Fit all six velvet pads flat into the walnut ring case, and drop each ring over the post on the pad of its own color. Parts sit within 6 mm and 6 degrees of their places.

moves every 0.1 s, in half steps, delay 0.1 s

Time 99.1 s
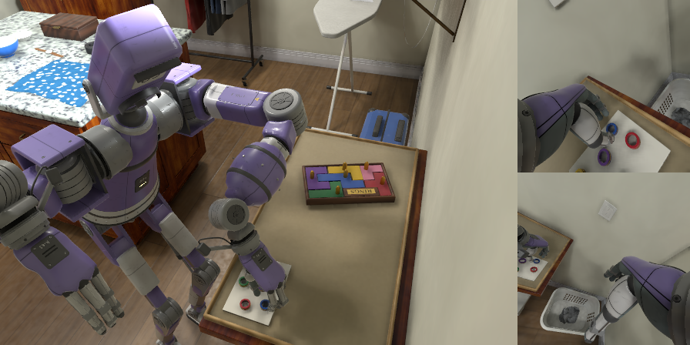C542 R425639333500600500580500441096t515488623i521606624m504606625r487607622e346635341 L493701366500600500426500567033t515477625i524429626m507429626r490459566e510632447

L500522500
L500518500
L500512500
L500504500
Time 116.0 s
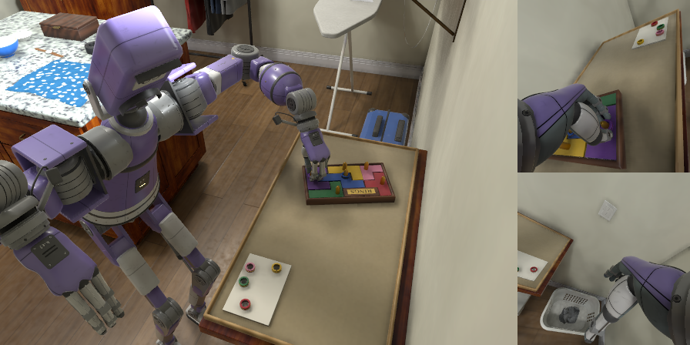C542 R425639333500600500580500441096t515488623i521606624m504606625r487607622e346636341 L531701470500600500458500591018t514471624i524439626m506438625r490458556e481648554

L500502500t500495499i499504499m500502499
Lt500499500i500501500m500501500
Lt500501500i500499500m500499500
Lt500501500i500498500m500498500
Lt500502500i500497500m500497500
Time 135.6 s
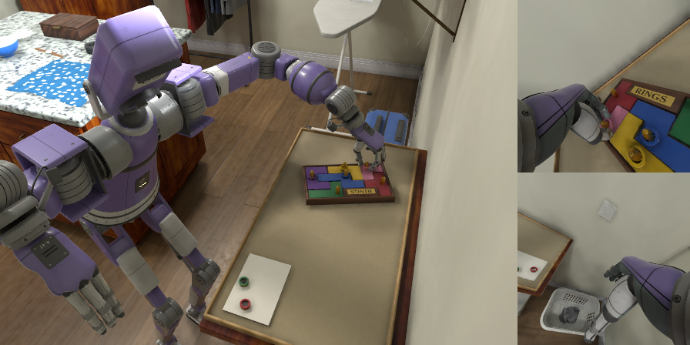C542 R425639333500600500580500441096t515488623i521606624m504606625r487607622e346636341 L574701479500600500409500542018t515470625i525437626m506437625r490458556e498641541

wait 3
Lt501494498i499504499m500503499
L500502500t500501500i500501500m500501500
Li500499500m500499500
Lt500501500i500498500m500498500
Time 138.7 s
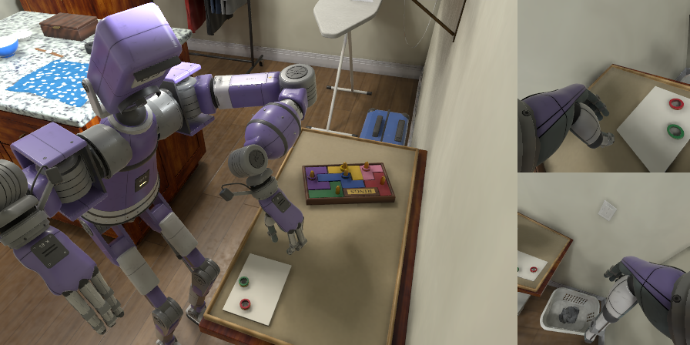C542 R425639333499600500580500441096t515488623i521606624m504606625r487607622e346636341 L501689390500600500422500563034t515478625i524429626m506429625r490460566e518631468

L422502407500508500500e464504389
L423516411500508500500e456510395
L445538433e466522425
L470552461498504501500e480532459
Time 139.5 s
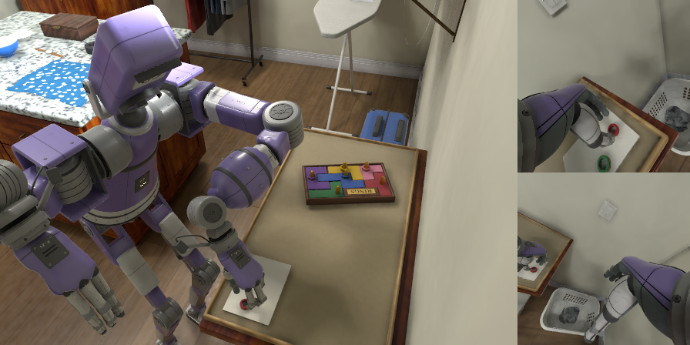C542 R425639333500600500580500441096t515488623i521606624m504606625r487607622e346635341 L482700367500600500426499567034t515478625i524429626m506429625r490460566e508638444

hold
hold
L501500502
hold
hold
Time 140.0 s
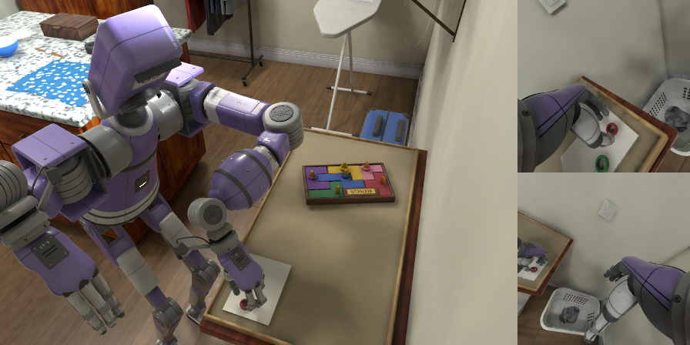C542 R425639333500600500580500441096t515488623i521606624m504606625r487607622e346635341 L482700367500600500426500567034t515478625i524429626m506429625r490460566e508638444

hold
L500508500
L500518500
L500522500
L500520500
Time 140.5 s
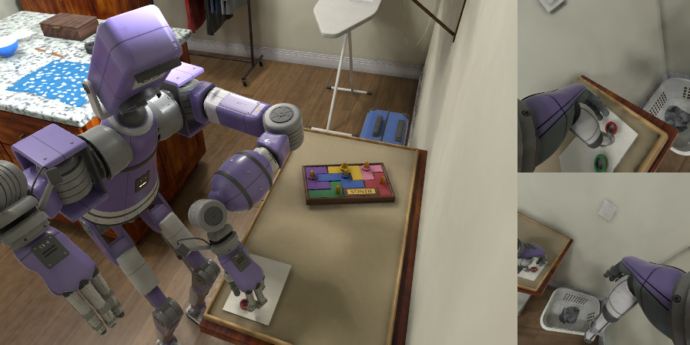C542 R425639333500600500580500441096t515488623i521606624m504606625r487607622e346635341 L482703367500600500426500567034t515478625i524429626m506429625r490460566e508640444

L500518500
L500512500
hold
L500502500
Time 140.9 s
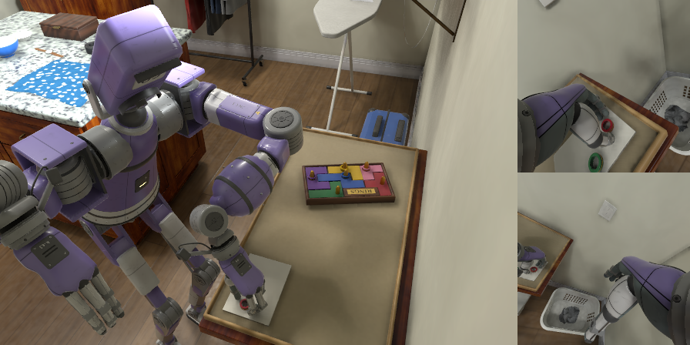C542 R425639333500600500580500441096t515488623i521606624m504606625r487607622e346635341 L482706367500600500426500567033t515478625i524429626m506429625r490460566e508642444

Lt500499500
hold
Lt500496500i500504500m500503500
Lt500494500i500506500m500505500
Lt500494500i500507500m500505500
Lt500494500i500507500m500506500
Lt500494500i500507500m500506500
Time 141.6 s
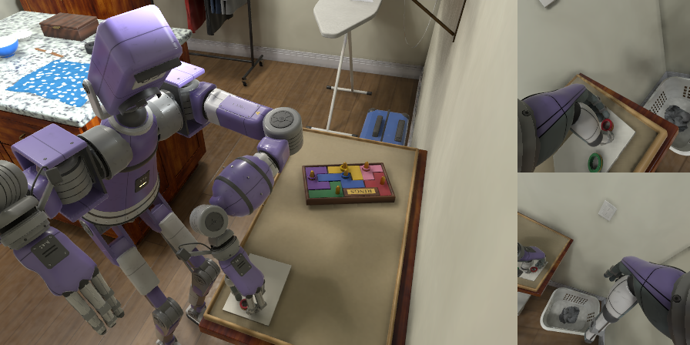C542 R425639333500600500580500441096t515488623i521606624m504606625r487607622e346635341 L482706367500600500426500568023t515473625i524436626m506435626r490460566e508642444

Lt500493500i500507500m500506500
Lt500496499i500503499m500501499
Lt501491497i499504498m500502498r500500499
Lt501487496i499505498m500504498r500500497
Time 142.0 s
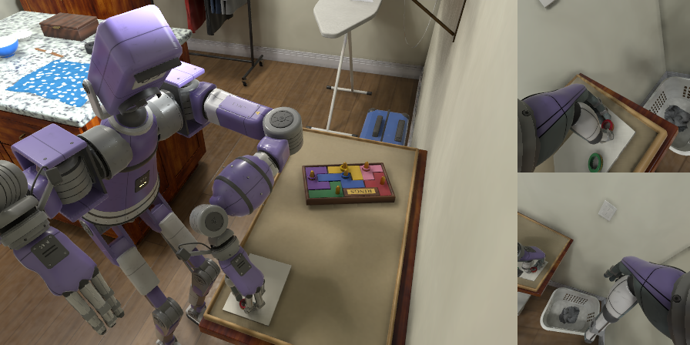C542 R425639333500600500580500441096t515488623i521606624m504606625r487607622e346635341 L482706367500600500426500567020t515473626i524438626m506437626r490460566e508642444

Li499506498
Lr500500497
Lr500500497
hold
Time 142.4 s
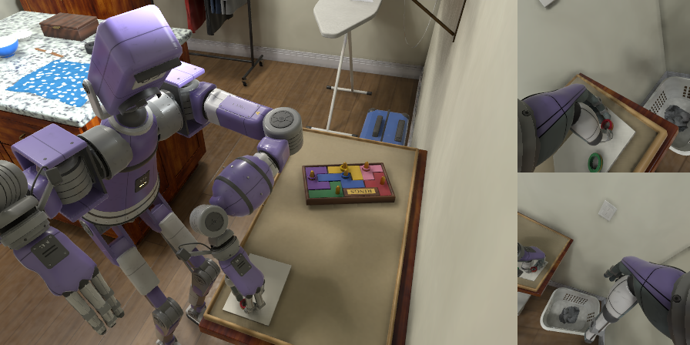C542 R425639333500600500580500441096t515488623i521606624m504606625r487607622e346635341 L482706367500600500426500567018t514471625i524438626m507437625r490460562e508642444

Lr500500497
hold
L500500500t502489497r500499497
L500486500
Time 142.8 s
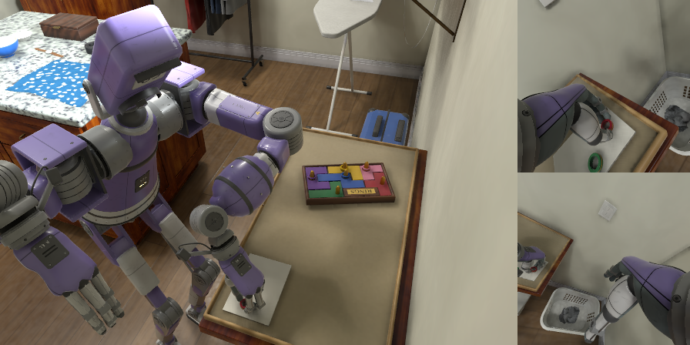C542 R425639333500600500580500441096t515488623i521606624m504606625r487607622e346635341 L482706367500600500426500567018t514471625i525438626m507437626r490460559e508642444

L503466501
L510442506m499505498r500499498e505458511
L520430519
L547438546
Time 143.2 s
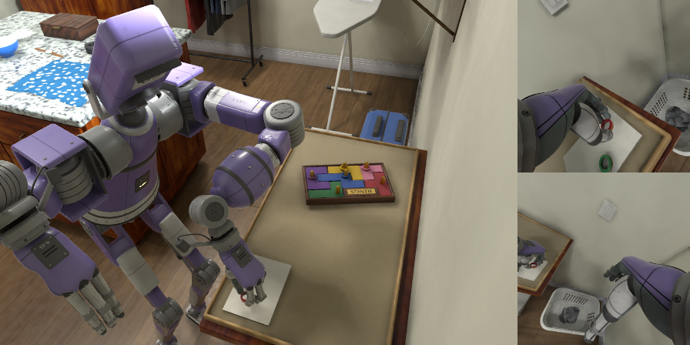C542 R425639333500600500580500441096t515488623i521606624m504606625r487607622e346635341 L484695369500600500426500567018t515471624i525438626m506438625r490458556e510634447

L574462571
L589480583e541486611
Re502502499 L591496587e533494618
L593500586e524504617
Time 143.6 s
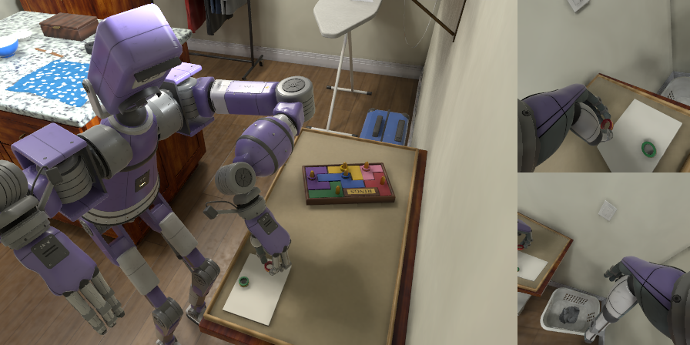C542 R425639333500600500580500441096t515488623i521606624m504606625r487607622e346635341 L502689386500600500426500568018t515471624i525438626m506438625r490458556e518631470

L594502588e515508622
L593498586e503506616
L594500588e493508610
L594502588e486506609
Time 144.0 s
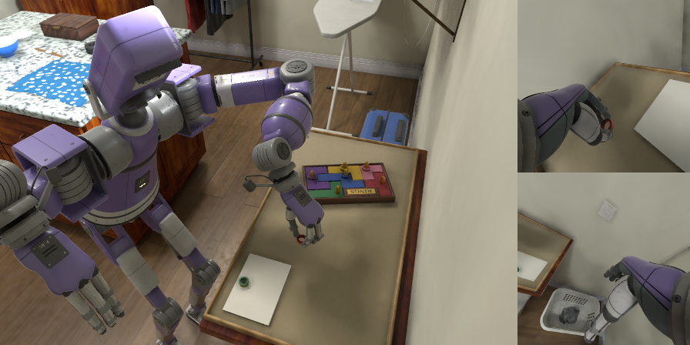C542 R425639333500600500580500441096t515488623i521606624m504606625r487607622e346636341 L525690408500600500426500568018t515471624i525438626m506438625r490458556e519633496

L596500587t503489497i498507498r500499500
L593500586
L594500588
L594500588
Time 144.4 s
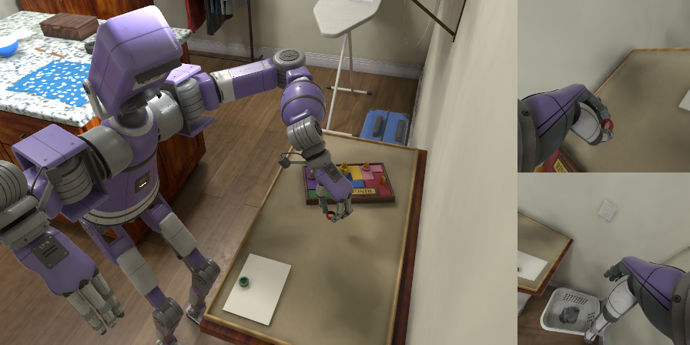C542 R425639333500600500580500441096t515488623i521606624m504606625r487607622e346636341 L543689424499600500426500567018t516471624i524438626m506438625r490457556e514636516

L592500584e475506554
L596500587e476502547
L594500588501498497500e480502536
L590500585t501489498
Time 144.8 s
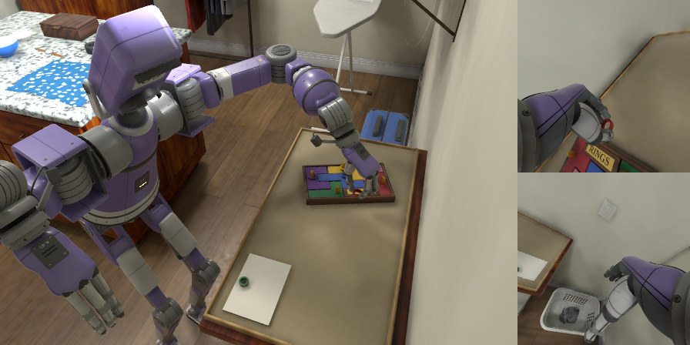C542 R425639333500600500580500441096t515488623i521606624m504606625r487607622e346636341 L563690443500600500426500567018t516471624i524438626m506438625r490457556e509637526

L592500584
L576504570
L561510557
L536514534
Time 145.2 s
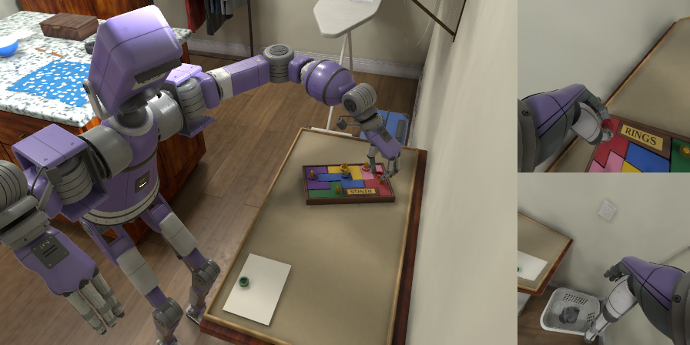C542 R425639333500600500580500441096t515488623i521606624m504606625r487607622e346636341 L580690459500600500426500567018t515471625i524438626m506438625r490457556e509638527

L519518517
L507512505
L501504502500500500500
hold
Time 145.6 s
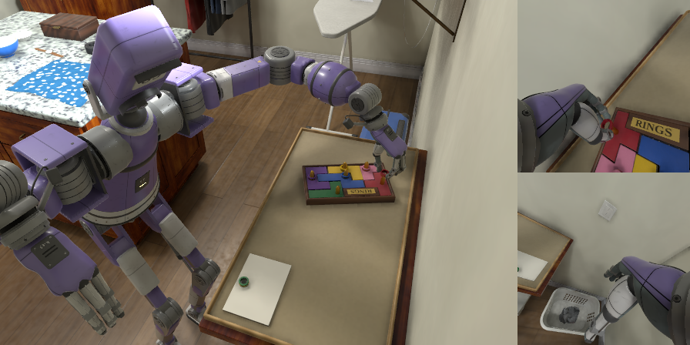C542 R425639333500600500580500441096t515488623i521606624m504606625r487607622e346636341 L582693462500600500426500567018t515471625i524438626m506438625r490457556e509639527

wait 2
L497506499
L497514499t500489497m501503499
L500520500
L500524500
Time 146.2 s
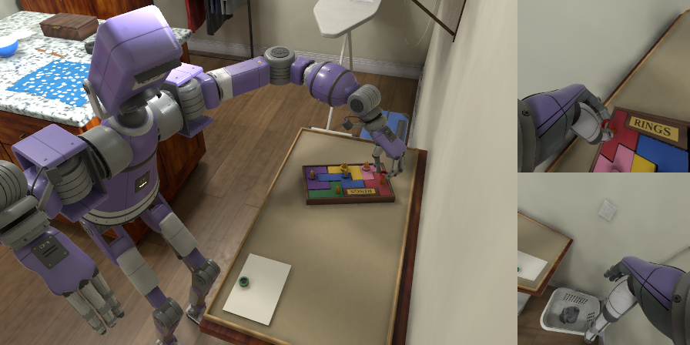C542 R425639333500600500580500441096t515488623i521606624m504606625r487607622e346636341 L582695462500600500426500567018t514471625i524438626m506437625r490457556e509640527

L500526500
L500524500
L500516500
L500508500
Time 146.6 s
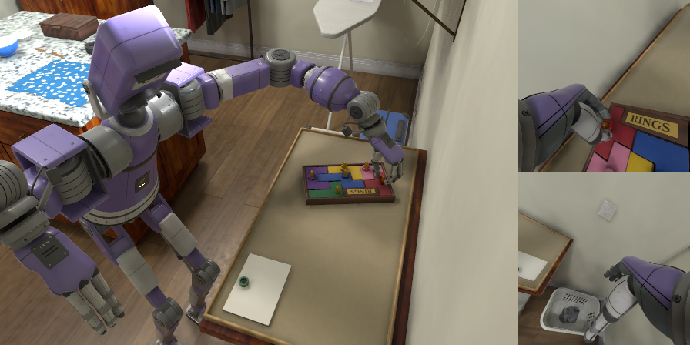C542 R425639333500600500580500441096t515488623i521606624m504606625r487607622e346636341 L582700461500600500426500567018t514471625i524438626m507437626r490457556e509641526

hold
Lt503490497m500505498
hold
hold
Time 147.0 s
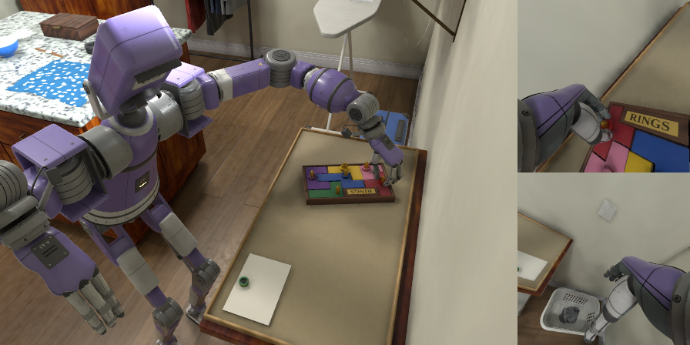C542 R425639333500600500580500441096t515488623i521606624m504606625r487607622e346636341 L582701462500600500426500567018t514471625i524438626m507437625r490457556e509641526

L500502500t502492498i499506498m500503498
Lt500497500i500502500m500501500
Lt499500500i500499500m500499500
Lt499501500i500498500m500498501
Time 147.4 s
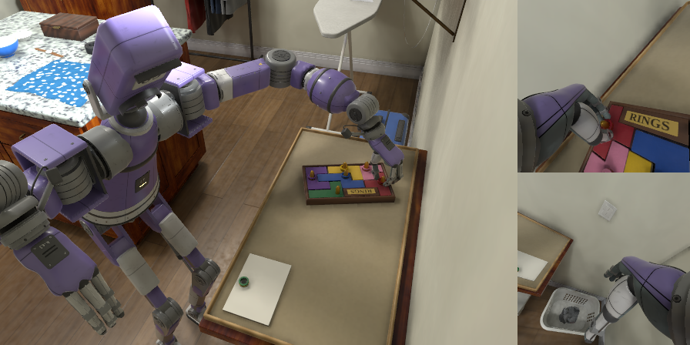C542 R425639333500600500580500441096t515488623i521606624m504606625r487607622e346636341 L582701462500600500426500567019t515472625i524437626m507437625r490457556e509642526

Lt500501500i500498500m500498500
L500498500t500502500i500498500m500497500
L500484500t500505500i500493500m500494500r500501502e502488499
L499468498m500494500r500501505
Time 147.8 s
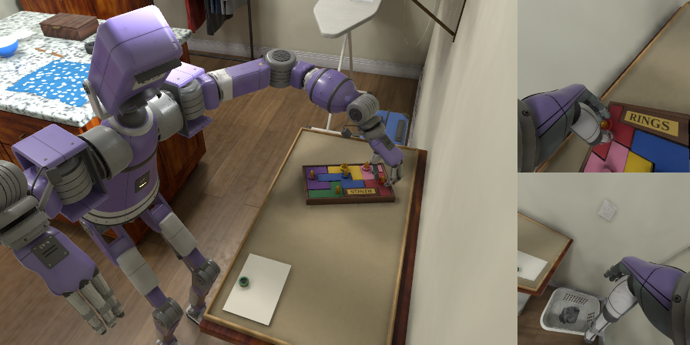C542 R425639333500600500580500441096t515488623i521606624m504606625r487607622e346636341 L582701462500600500426500567024t514474625i524435626m507434625r490457556e509640526

L488450490t501503500r500501505
L473442480500502500500r500501505
L444456458r500501505
L418480435501502502500r500501505
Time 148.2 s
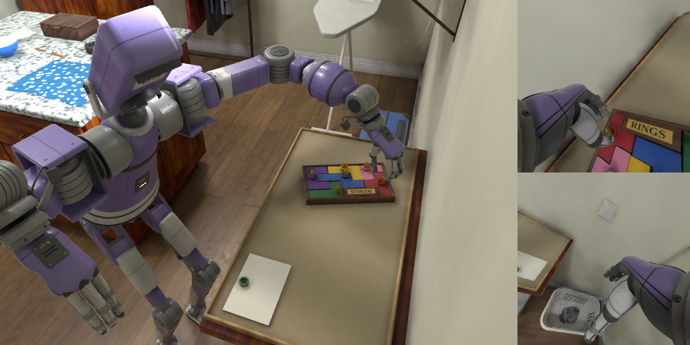C542 R425639333500600500580500441096t515488623i521606624m504606625r487607622e346636341 L578690458501600500426501567033t515477625i524429626m507429626r490459562e508638528

L403494425501504502500
L402498421
L401500424498502501500e510492484
L404502426498502501500e515488475
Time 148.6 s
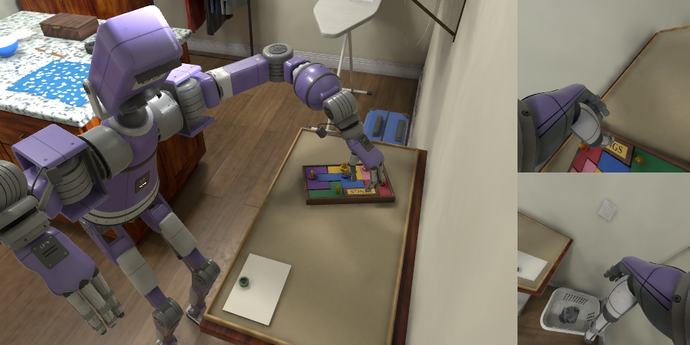C542 R425639333500600500580500441096t515488623i521606624m504606625r487607622e346636341 L557688442500600500427500569033t515478625i524429626m507429626r490459566e509637527

L403500423500504500500e520488464
L400502422501504502500e526488452
L400500422
L404500426501502502500
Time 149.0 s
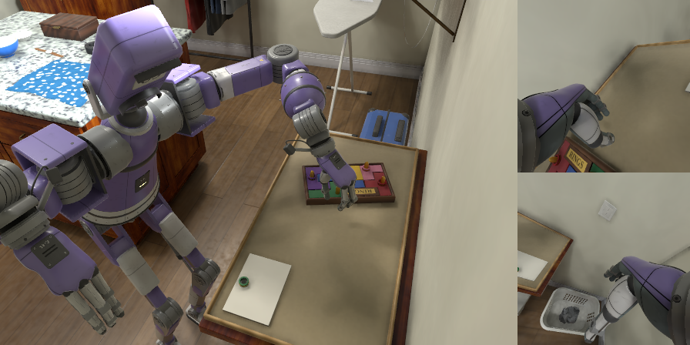C542 R425639333500600500580500441096t515488623i521606624m504606625r487607622e346636340 L533689423500600500429500570033t515478625i524429626m507429626r490459566e514635516

L404500426500504500500
L403500425498504501500e523488411
L403500425e518488396
L403500425500502500500e512488387
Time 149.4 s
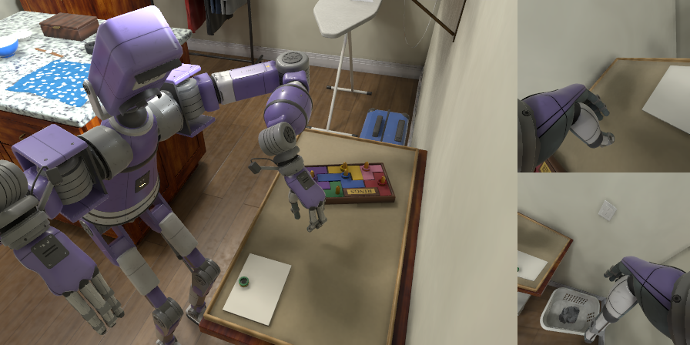C542 R425639333500600500580500441096t515488623i521606624m504606625r487607622e346636341 L514688409500600500431500572033t515478625i524429626m507429626r490459566e519632497

L403502423500504500500e504492380
L403500423e494494378
L404508426501502502500e484496379
L408516429e474500382
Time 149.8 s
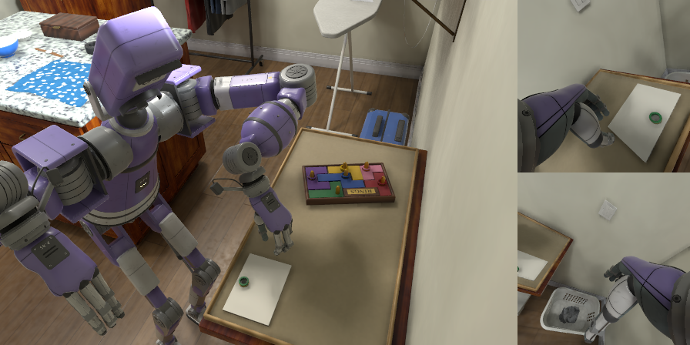C542 R425638333500600500580500441096t515488623i521606624m504606625r487607622e346635341 L493689392500600500432500573033t515478625i524429626m507429626r490459566e518631469

L434538450500502500500
L461552470
L485548487498502501500
L494534496
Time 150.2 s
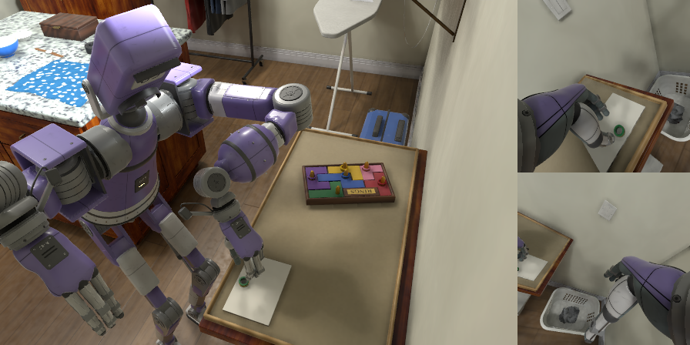C542 R425639333500600500580500441096t515488623i521606624m504606625r487607622e346635341 L481697383500600501433500574033t515478625i524429626m507429626r490459566e514636456

L500516500
hold
hold
hold
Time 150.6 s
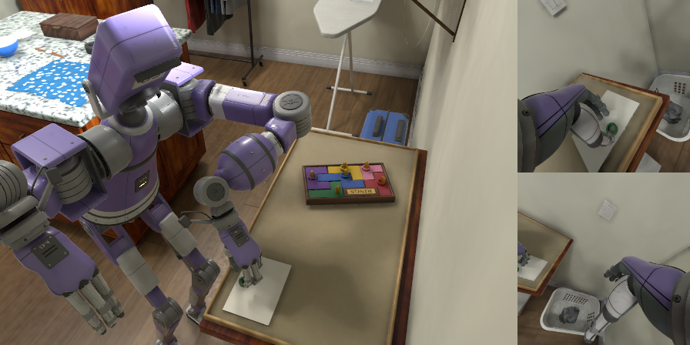C542 R425639333500600500580500441096t515488623i521606624m504606625r487607622e346635341 L480700382500600500433500574033t515478625i524429626m507429626r490459566e514638456

hold
L500508500
L500518500
L500522500
L502522499
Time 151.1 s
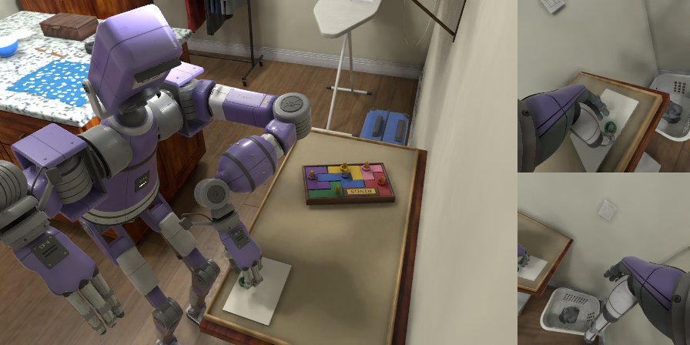C542 R425639333500600500580500441096t515488623i521606624m504606625r487607622e346635341 L480703382500600500433500574033t515478625i524429626m507429626r490459566e514640456

L500518500
L500512500
hold
L500502500
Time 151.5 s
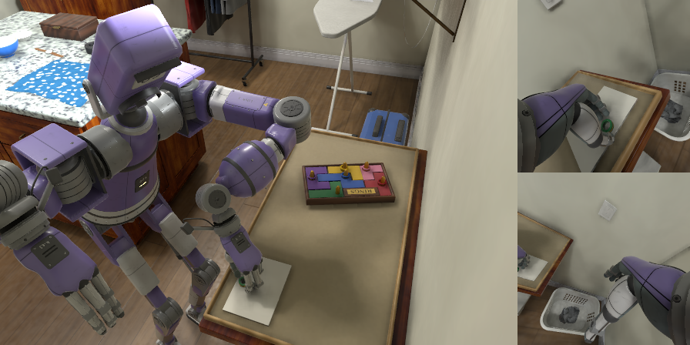C542 R425639333500600500580500441096t515488623i521606624m504606625r487607622e346635341 L481706382500600500433500574033t515478625i524429626m507429625r490459566e514642456

Li499500500
Li499500500
Lt500495500i499505500m499503500
Lt500493500i500507500m499506500
hold
Lt500494499i500508499m500506499
Lt500494499i500507499m500505499
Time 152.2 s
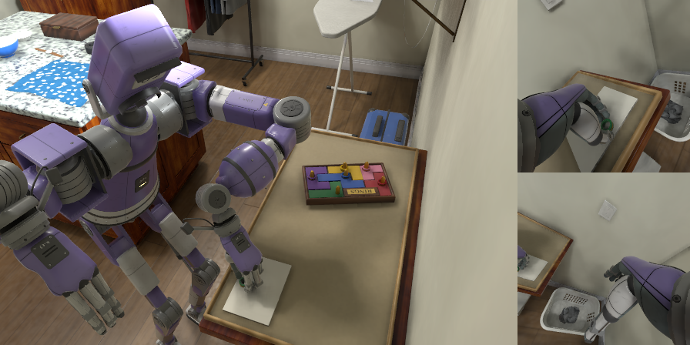C542 R425639333500600500580500441096t515488623i521606624m504606625r487607622e346635341 L480706382500600500433500574022t515472625i524435626m506435625r490459566e514642456

Lt500499500i500502500m500505500
Lt500498499i500502499m501500500
Lt500493498i499503499m500501499r500500499
Lt501488497i499505498m500503498r500500497
